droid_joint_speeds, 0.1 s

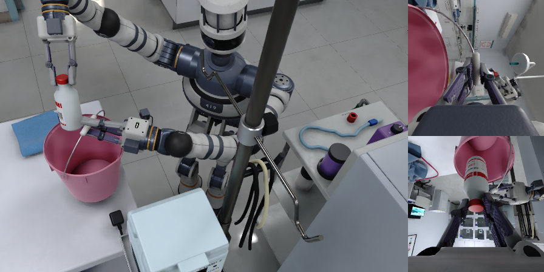R joints 157 30 99 33 -74 -99 -17, 513 -274 1290, 62 38 -69, -52 85 0, 30. L joints 112 -1 127 50 -56 -37 44, 566 -180 1215, 25 -96 11, 0 11 99, 13. Torso joints 402. Camera 1047 254 1966, -60 -16 -78, -37 93 8

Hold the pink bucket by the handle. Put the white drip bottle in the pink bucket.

[0.00, -0.01, 0.00, 0.01, 0.00, 0.01, 0.01, 1.00, 0.00, 0.00, 0.01, -0.02, 0.01, -0.01, -0.02, 1.00, 0.000]
